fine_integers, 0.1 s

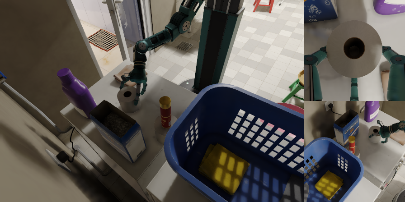R 702 -83 62, 44 -6 -89, -57 -79 -23, 116, tips 0 -70 153, 60 34 153, -52 30 154. Camera 1070 430 782, -43 -44 -79, -63 77 -9
70175,-8316,6229,-28088,9799,-6894,11570,0,-6990,15309,5957,3439,15254,-5177,2989,15353

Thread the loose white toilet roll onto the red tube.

70267,-8266,7819,-28077,9800,-6919,10035,0,-6564,15377,5334,2984,15342,-5148,2961,15355
